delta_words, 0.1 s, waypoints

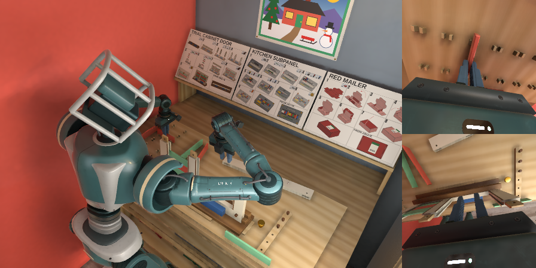R 124 868 985, 16 97 19, 79 -1 -61, 24. L -167 1104 1446, 0 100 0, -62 0 -78, 7. Base. Camera 1154, 2 61 80, 100 -3 0

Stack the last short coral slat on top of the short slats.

R away 1 tipaway 0 open 1 L up 28 tipaway 0 close 7 B500500500
